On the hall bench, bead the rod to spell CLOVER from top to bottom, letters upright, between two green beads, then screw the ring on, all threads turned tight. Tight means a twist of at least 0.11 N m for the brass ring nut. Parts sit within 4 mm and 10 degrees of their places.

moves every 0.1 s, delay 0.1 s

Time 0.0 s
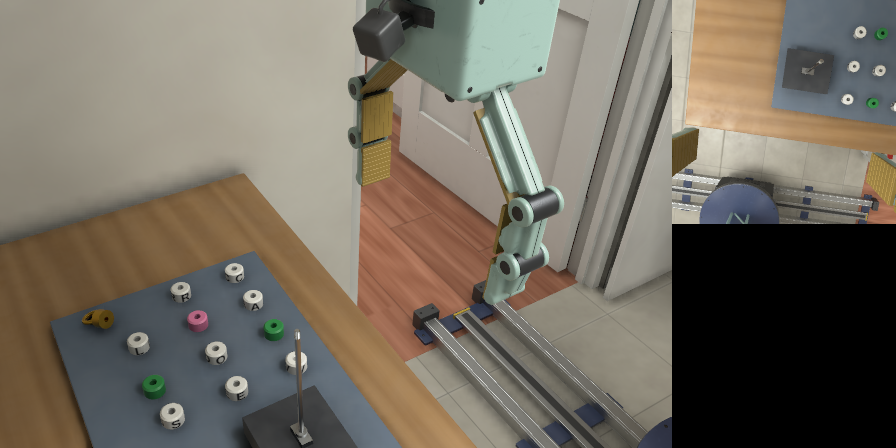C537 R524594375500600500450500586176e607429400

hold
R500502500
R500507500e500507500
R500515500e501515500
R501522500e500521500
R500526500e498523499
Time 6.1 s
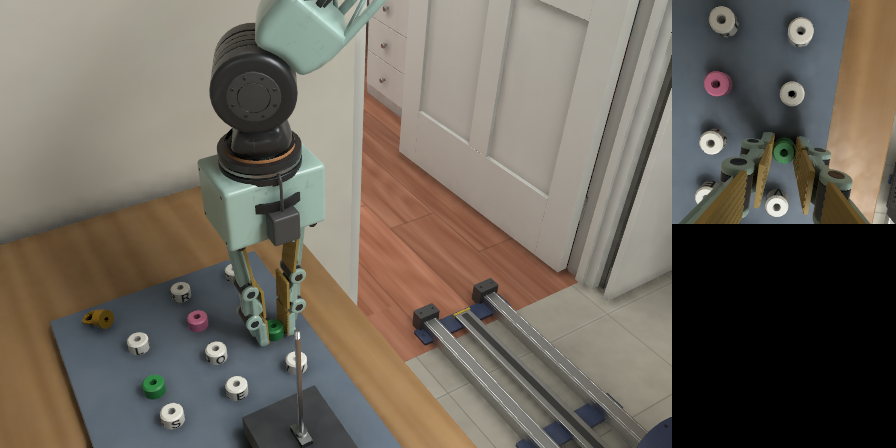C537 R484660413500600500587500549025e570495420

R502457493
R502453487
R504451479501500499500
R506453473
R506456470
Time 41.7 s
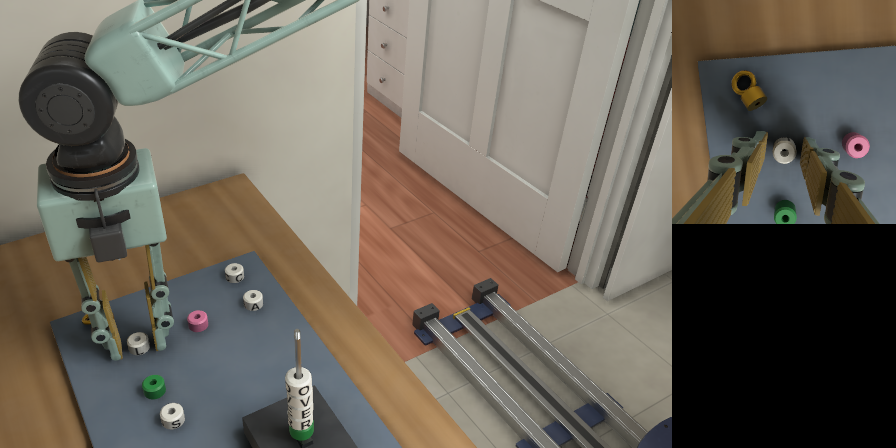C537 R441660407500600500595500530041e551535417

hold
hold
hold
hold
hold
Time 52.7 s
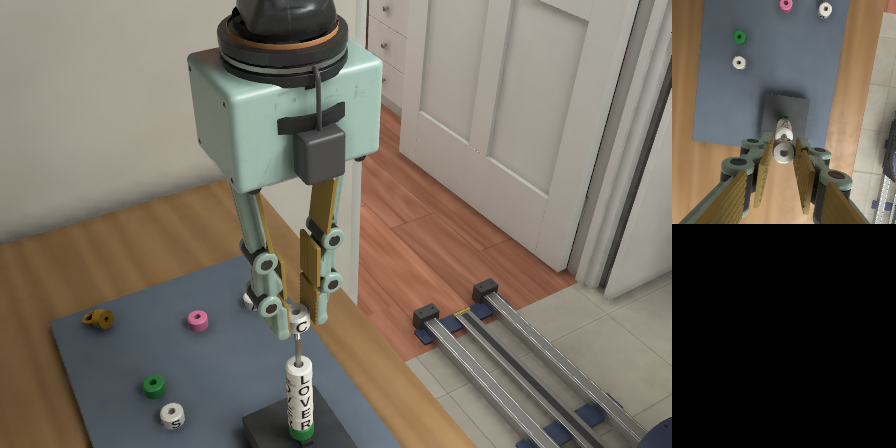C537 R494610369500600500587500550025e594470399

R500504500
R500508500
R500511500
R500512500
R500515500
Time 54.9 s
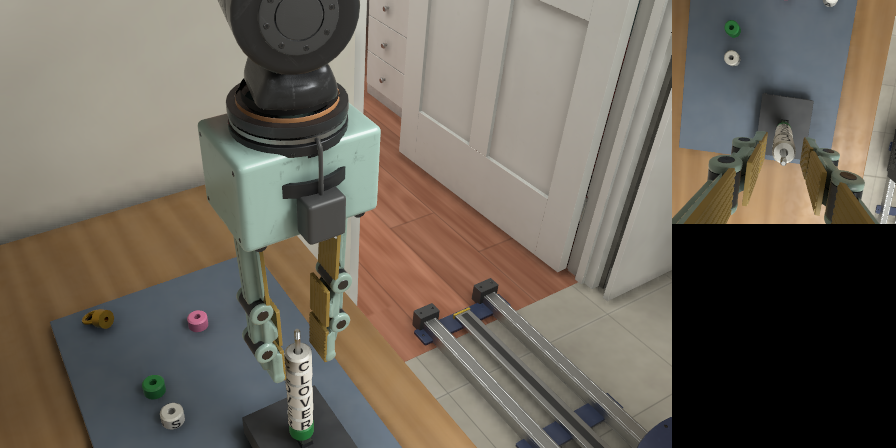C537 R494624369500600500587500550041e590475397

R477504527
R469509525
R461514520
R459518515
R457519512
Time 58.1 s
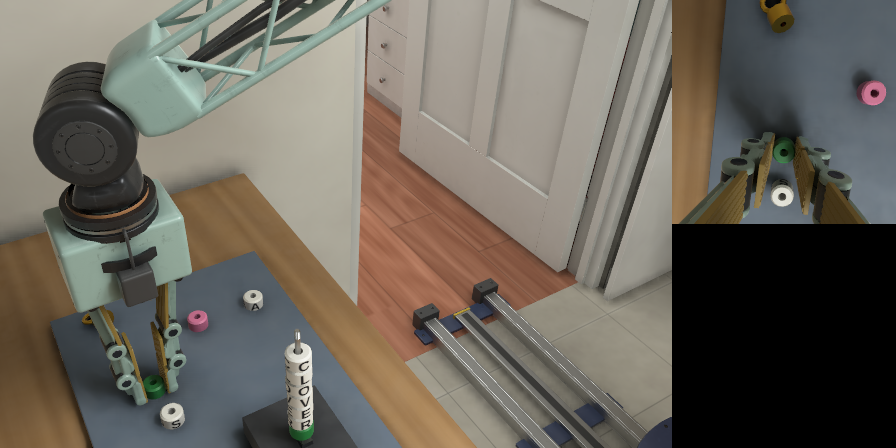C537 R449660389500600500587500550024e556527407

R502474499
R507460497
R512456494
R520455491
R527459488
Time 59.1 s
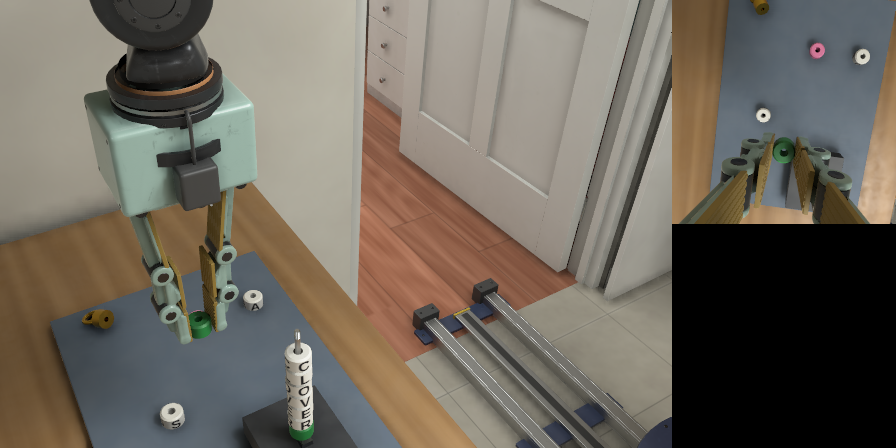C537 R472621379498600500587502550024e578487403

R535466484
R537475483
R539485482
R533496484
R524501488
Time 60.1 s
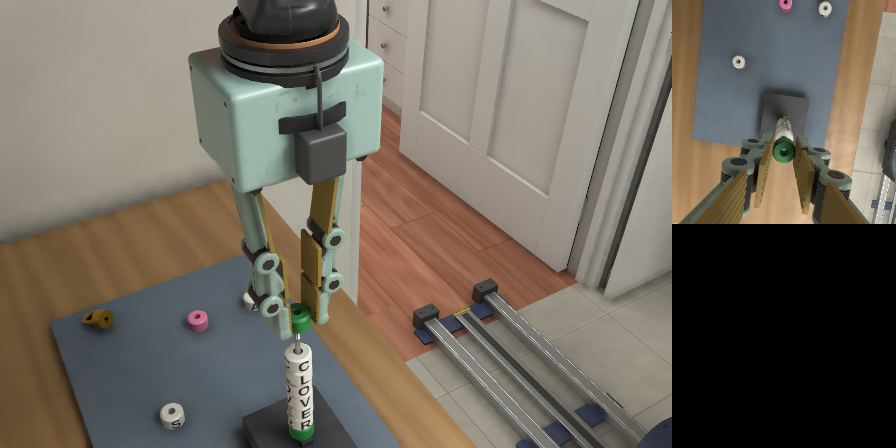C537 R494610369500600500587500550024e594470398

hold
R500505500
R500509500
R499512500
R500512500
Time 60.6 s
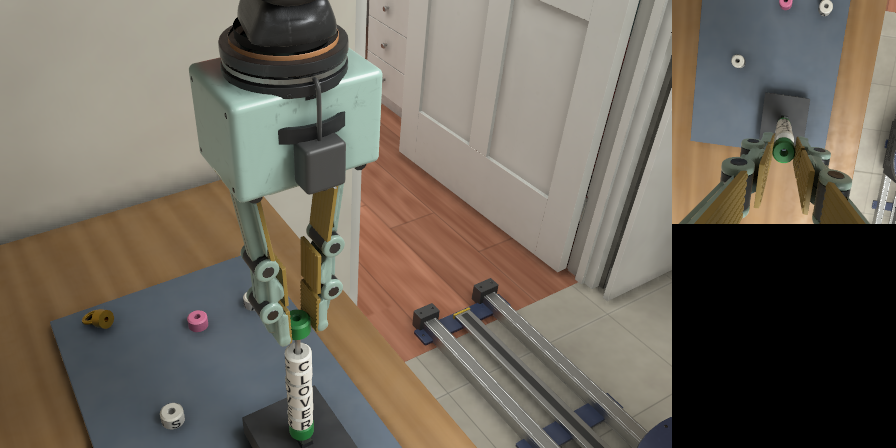C537 R494613369500600500587500550024e593471398

R500515500
R500516500
R500510500
hold
hold
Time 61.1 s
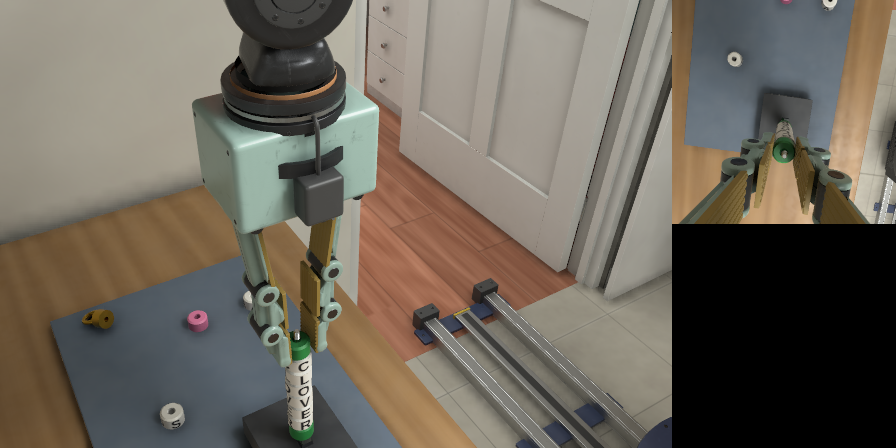C537 R494619369500600500587500550024e591473397

hold
R500500500500500500517
hold
hold
hold
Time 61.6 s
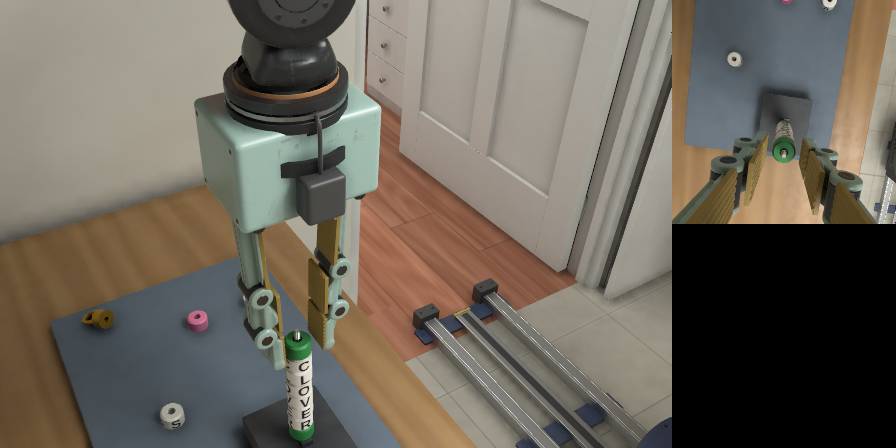C537 R494619369500600500587500550042e591473398

hold
hold
R493500512
R486500523
R483502524500496500500
R484504516500490500500
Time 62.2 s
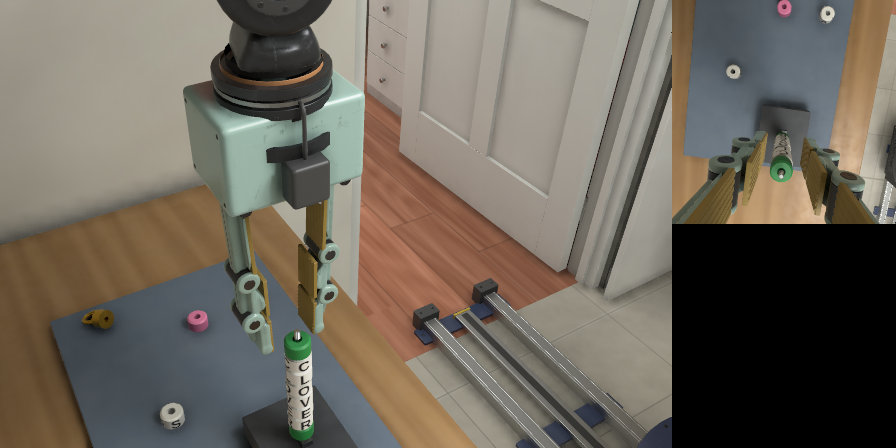C537 R491619375500600500586500550042e590474400

R485505509500480500500
R485505506500471500500
R486505503501467501500
R485506502501467501500
R485507502500467501500
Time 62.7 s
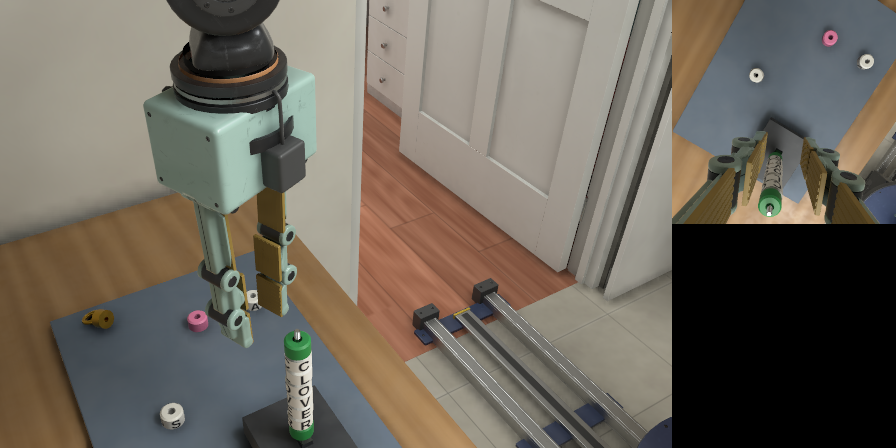C537 R482622379501600500549499587042e583482403

R484506502500466501500
R485507502500466501500
R485506501500467501500
R485506501500467501500
R485507501500467501500
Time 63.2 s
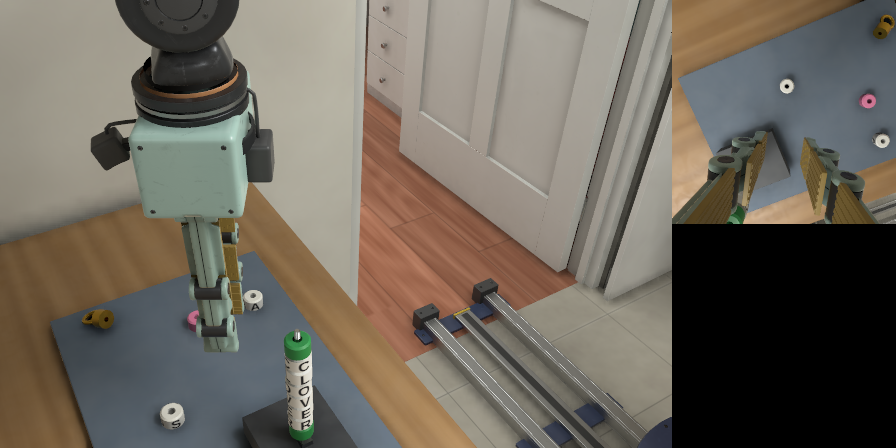C537 R474625380500600500487500599042e577489403

R485507501500467501500
R485506502500467500500
R484507501500467500500
R484507501499467501500
R485507501499466501500
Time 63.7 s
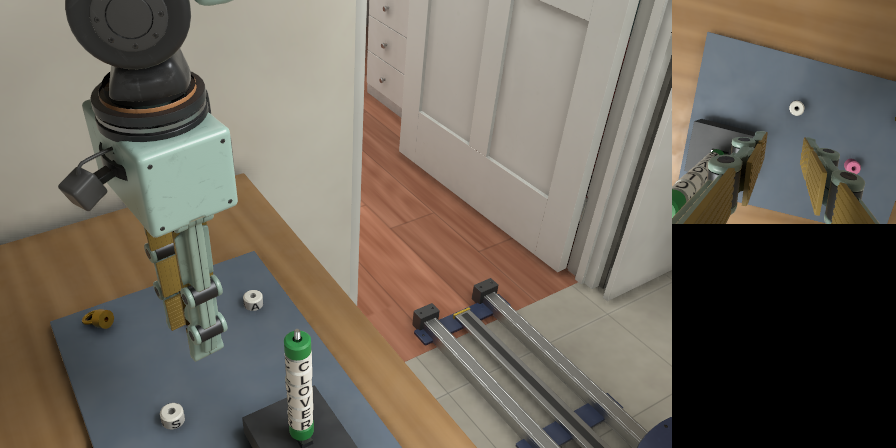C537 R465629381501600500431501573042e571498403

R485506501500466501500
R485507501500467501500
R485507501500467501500
R485506502500467501500
R485508501500467501500
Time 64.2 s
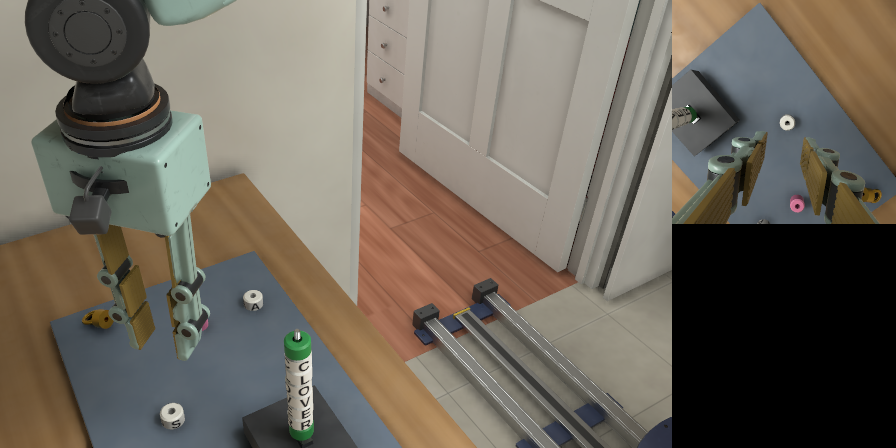C537 R457632381501600500401501517042e565507403

R486508502500467501500
R487510502500467501500
R487512501499467501500
R488514501499467501500
R488518501500467501500
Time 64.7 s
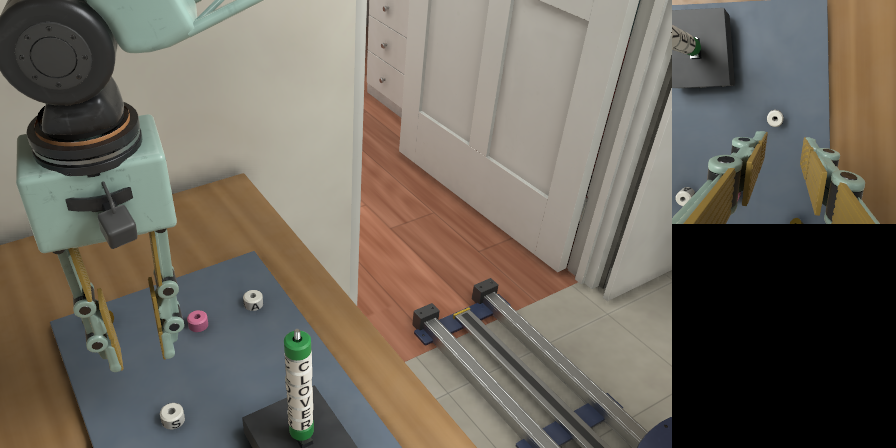C537 R450638382501600500410500456042e560518404

R490520501500467501500
R491521501500469501500
R492519501500472501500
R495511500500483501500
R499504500500494501500
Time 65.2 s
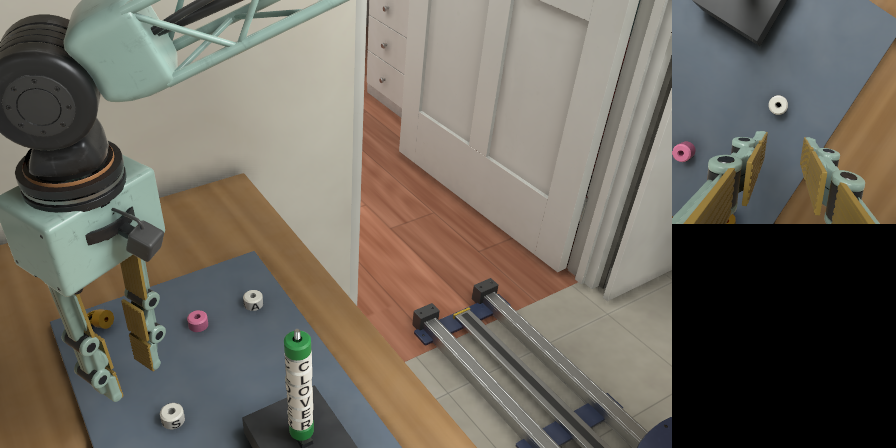C537 R445647383501600500443500418042e556527403

hold
R500500499
hold
hold
B500497500
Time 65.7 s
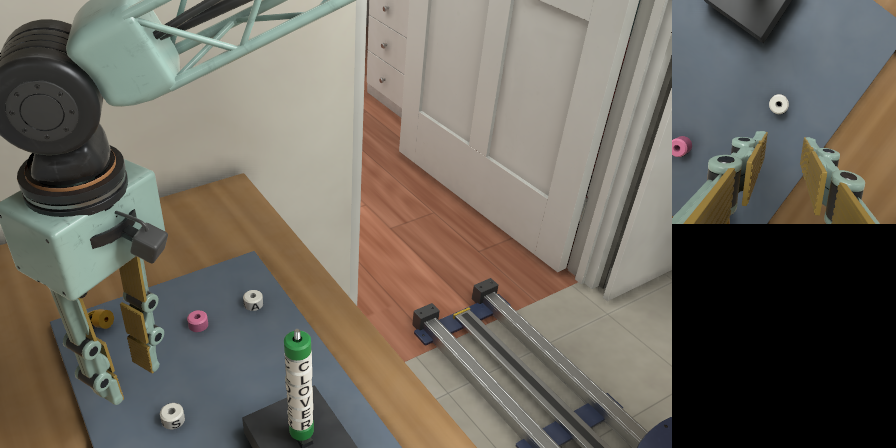C537 R446648382500600500445500417042e556527403

B500486500
B500472500
B499458500
B499450500
B500445500
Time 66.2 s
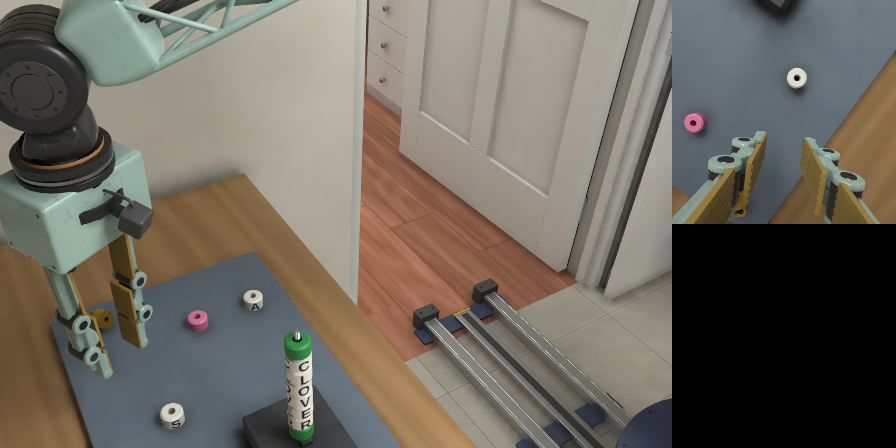C537 R439648394499600501445500417042e551527412

B500446500
B499452500
B499462500
B500474500
R500500499 B500489500
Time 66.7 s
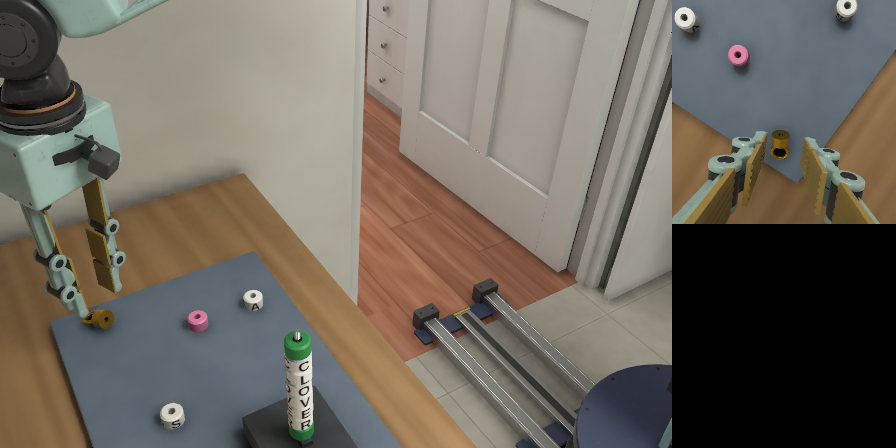C537 R426648417500600500445500417042e536527438

hold
hold
hold
hold
hold
hold
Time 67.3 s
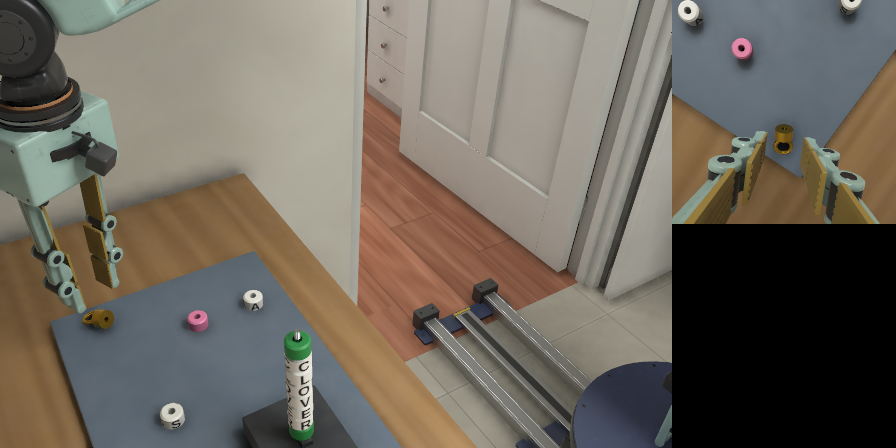C537 R426647417500600500445500417042e537527438

R501508501500506500500
R502515502500511500500
R501519502500510500500
R500517501500506500500
R500517500
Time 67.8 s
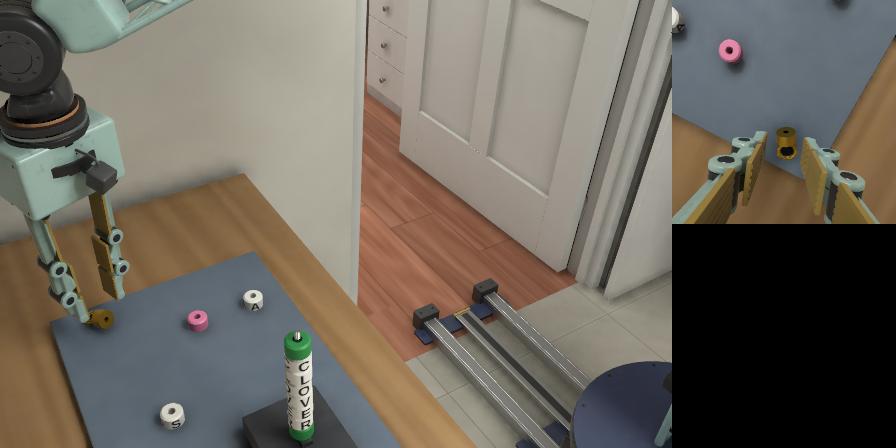C537 R426655418500600500434500425042e535530438

R500515500
R501509500
hold
hold
R500499500500500500460
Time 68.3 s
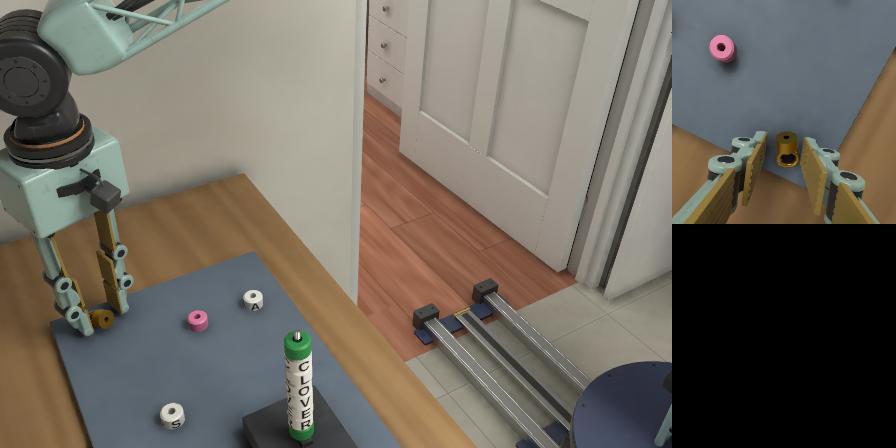C537 R426659418500600500434500425042e535532438

R500500500500500500460
R500500500500500500460
R500500500500500500464
hold
hold
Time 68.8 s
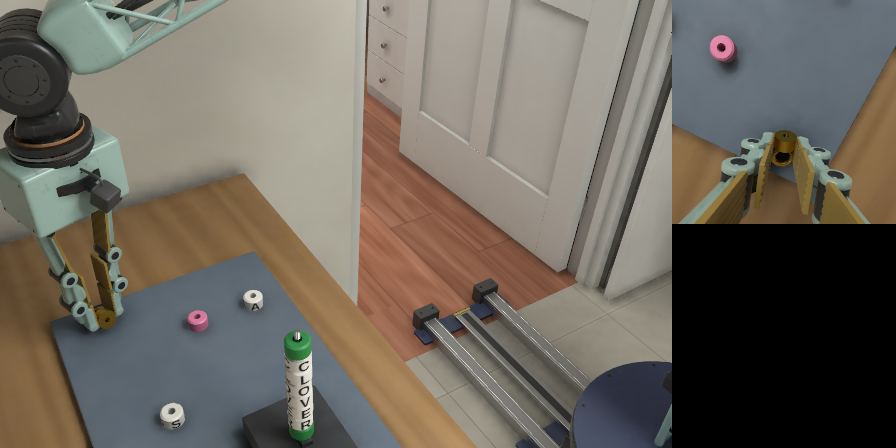C537 R426659418500600500434500425024e535532438

hold
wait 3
R500488500503498504500
R501477500507495509500
R509472498510494512500
R517479497511493513500
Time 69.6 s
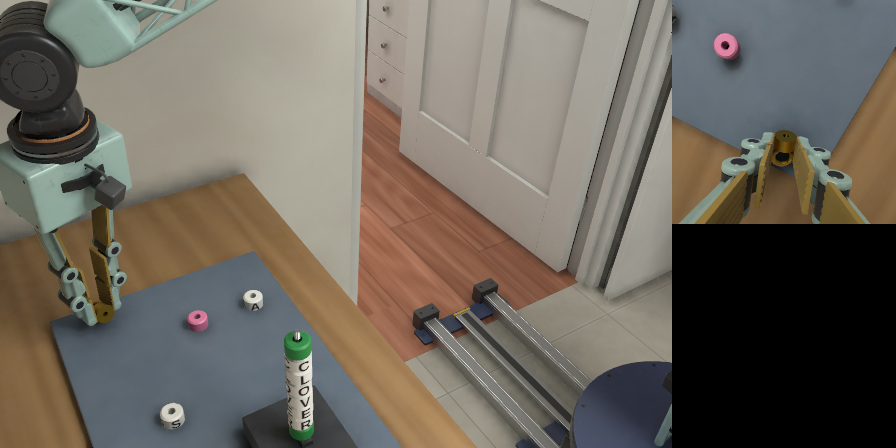C537 R426654418494600504436499423024e538524436

R526487494511493513500
R531492493511493513500
R531497493510494512500
R529498494508494510500
R526497494507495508500
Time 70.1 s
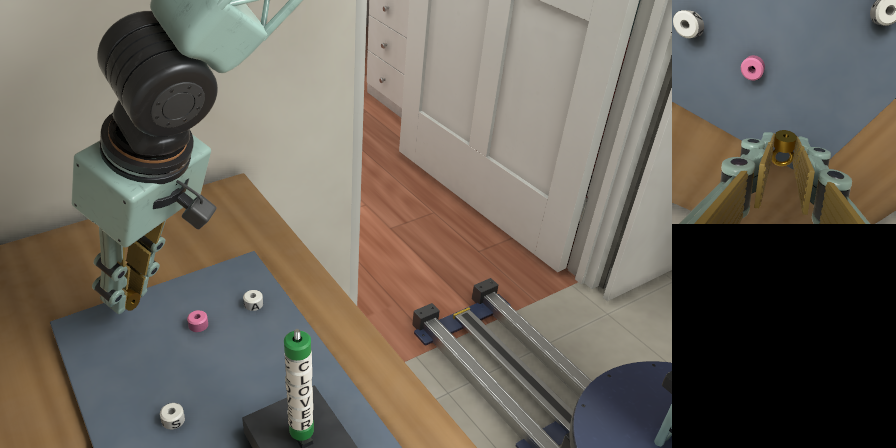C537 R441648415466592520448499415024e557493425

R524498494506496507500
R521499495505497507500
R520499496505496507500
R520499496505496507500
R519500496504497507500
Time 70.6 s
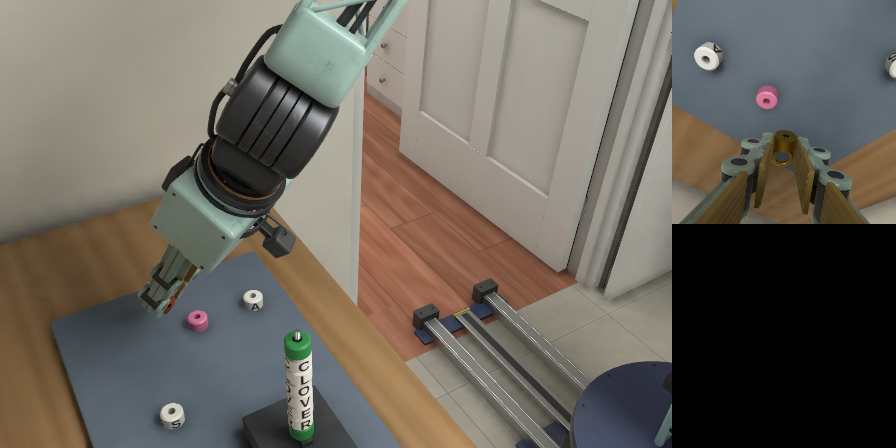C537 R453647412450583524456500410024e566485419

R519500496504497507500
R519499496504496507500
R521499495504496508500
R523501495504496509500
R525502495505495510500
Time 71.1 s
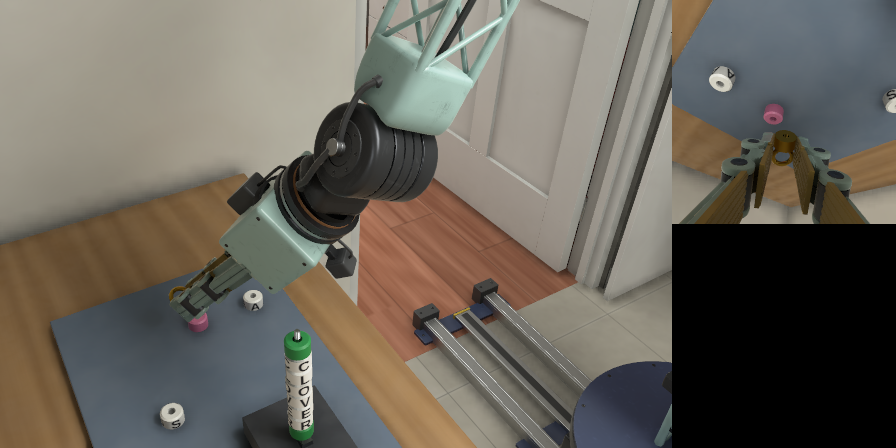C537 R464647410437573525463500407024e571482412

R529502493505494511500
R534503492505493513500
R538503491505492515500
R539503491505491516500
R538504491504492516500
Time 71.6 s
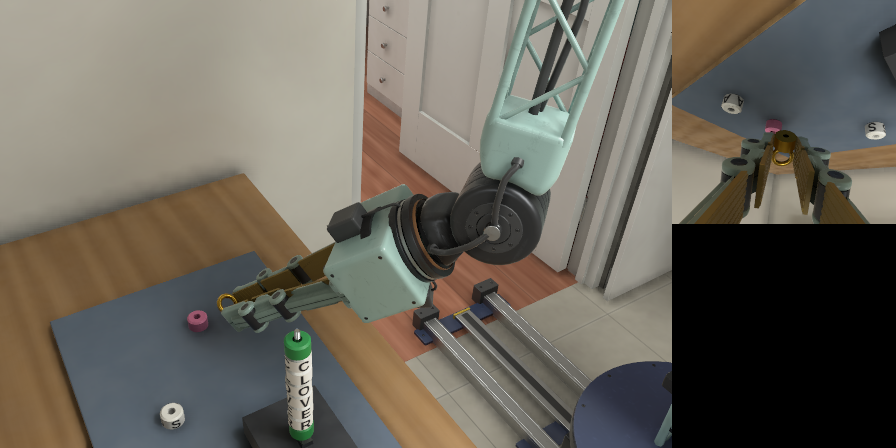C537 R480648406420557520475500403024e573486403

R538504491503492516500
R536506492503492517500
R532507493503492517500
R521512495503494517500
R511516498502497517500
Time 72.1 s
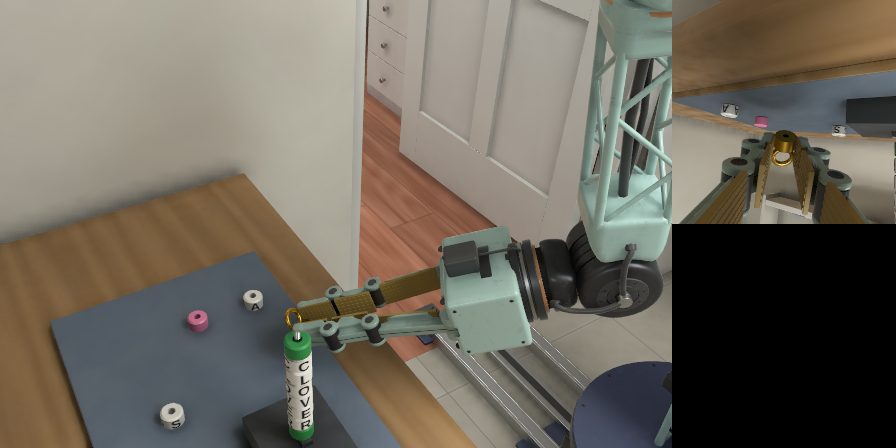C537 R501651401405530506493499400024e565513384

R504518500501498517500
R501520501501499516500
R500519502501499514500
R499516502501499509500
R500510502
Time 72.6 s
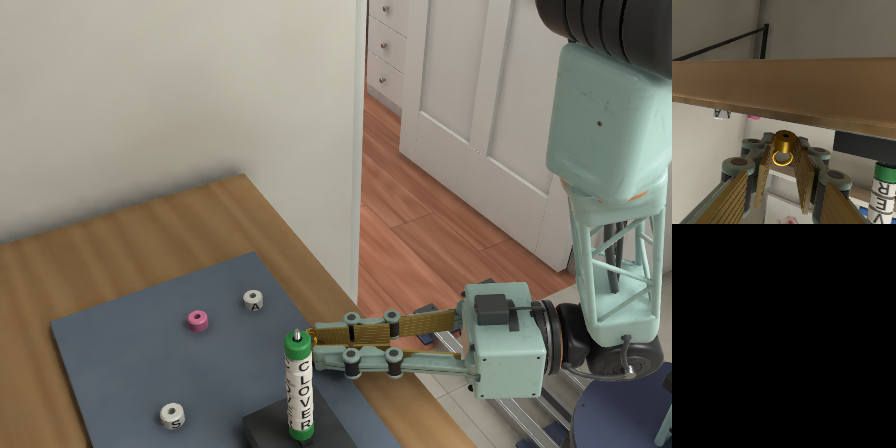C537 R503660400400507503497499400024e557542376

hold
hold
hold
R499501501501501500524
hold
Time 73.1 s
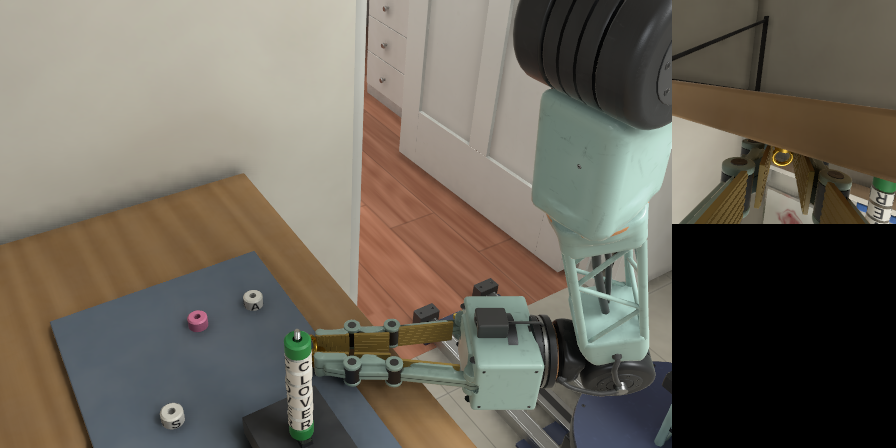C537 R504662400400503503497500400024e556548376

R500501500500500500500
hold
hold
hold
hold
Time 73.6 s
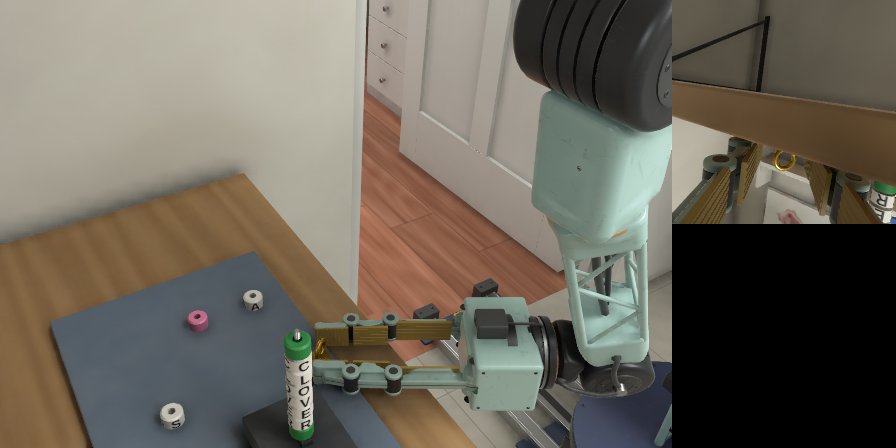C537 R503662400400503503497500400048e556548376

hold
R499492500500500494500
R499484500500500487500
R500479501499501484500
R500483500499503483500
R499485501499506483500
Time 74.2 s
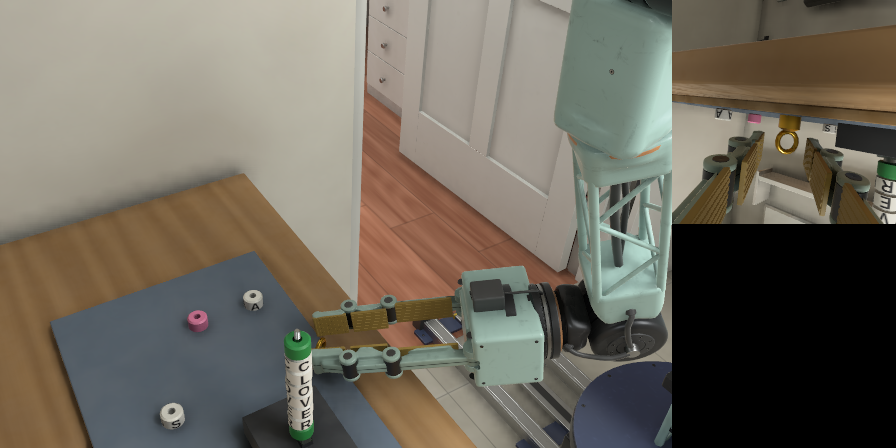C537 R503656400402519503496500400048e560529380

R499487501499511483500
R499489501498515482500
R500490500497517481500
R500490500496518481500
R499490499494518482500
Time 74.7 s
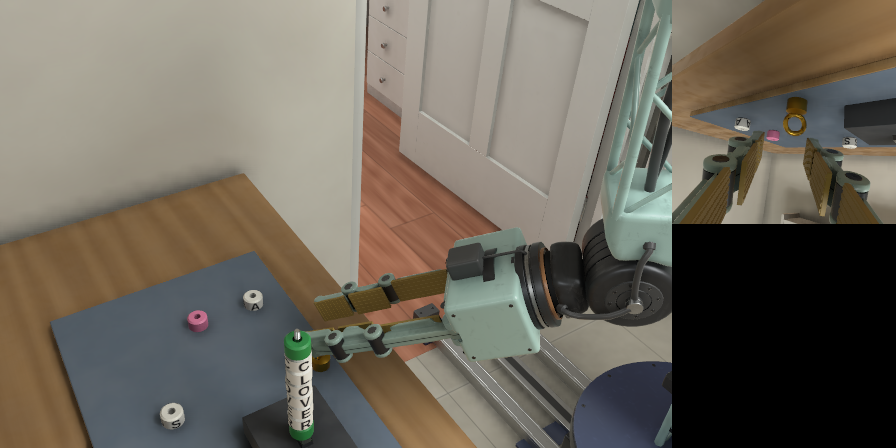C537 R502650402417550526470500404048e580490386

R499489499493518482500
R499490500493516483500
R498493499492514485500
R498495500492514487500
R497496501492514488500
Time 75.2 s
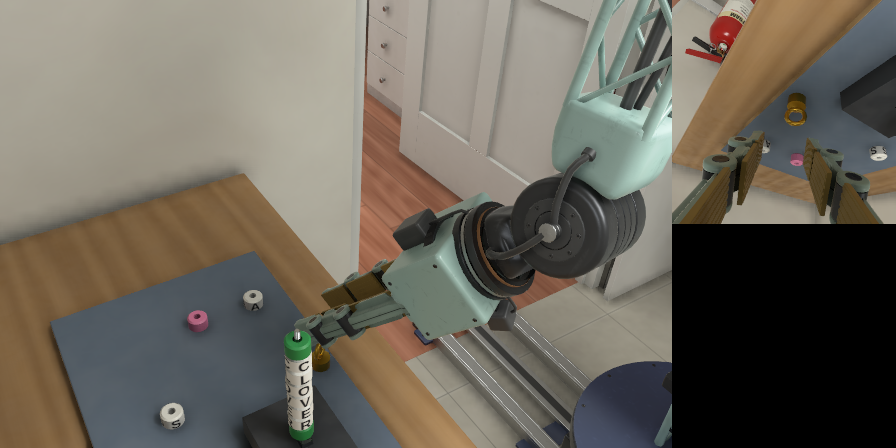C537 R502645401441571538446500416048e588476394

R498497500491513489493
R498499501490513489500
R499500501490513489500
R499501501489514489500
R499501501488514489500
